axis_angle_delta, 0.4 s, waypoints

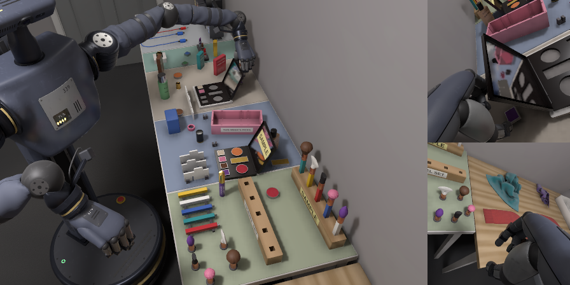R 530 -240 1040, 0 0 -100, 99 17 0, 16, tips 15 25 124, 15 69 126, 7 44 74, -10 40 66, -22 40 59. L 343 695 874, -4 -10 -99, -79 61 -3, 22, tips 15 -21 124, 15 -73 125, 7 -44 74, -10 -40 66, -22 -39 59. Base. Camera 935 -458 1735, -39 60 -70, 86 51 -4

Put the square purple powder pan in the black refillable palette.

right position: 0.0 0.0 0.0; gripper: 1.6; thumb: 0.0 0.0 0.0; index: 0.0 -0.1 0.0; middle: 0.0 0.0 0.0; ring: 0.0 0.0 0.0; little: 0.0 0.0 0.0
left position: -0.1 -0.2 -2.1; rotation: 0.72 -0.34 0.60 0.2; gripper: 2.2; thumb: 0.0 0.0 0.0; index: 0.0 0.0 0.0; middle: 0.0 0.0 0.0; ring: 0.0 0.0 0.0; little: 0.1 -0.1 0.0
base: 0.0 0.0 0.0
